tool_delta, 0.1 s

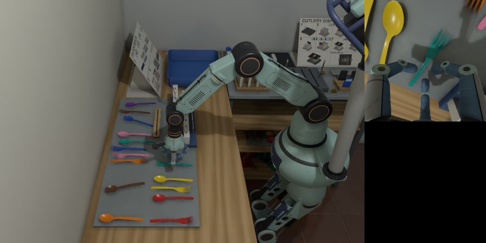R -16 1090 1017, -1 100 -5, 4 5 100, 30, tips 0 -26 133, 18 10 132, -18 10 132. Base. Camera 1973, 1 65 76, 100 -2 0

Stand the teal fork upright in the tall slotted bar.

R500500504500500500497t500503500i499500500m501500500 B500500500
